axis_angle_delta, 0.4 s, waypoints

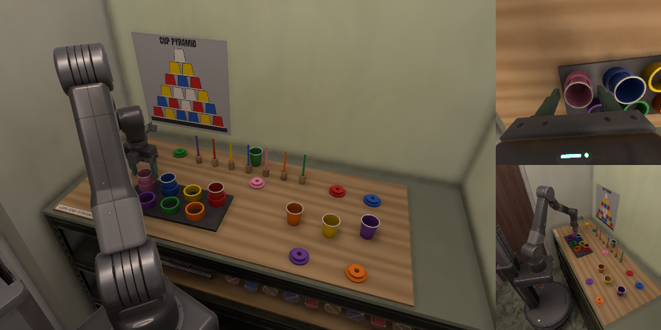R 416 412 79, 0 0 -100, 29 -96 0, 72. Base. Camera -145 -439 826, 65 47 -60, 58 -82 -1

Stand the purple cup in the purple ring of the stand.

position: 0.8 -2.4 4.7; rotation: 0.85 -0.52 -0.04 0.1
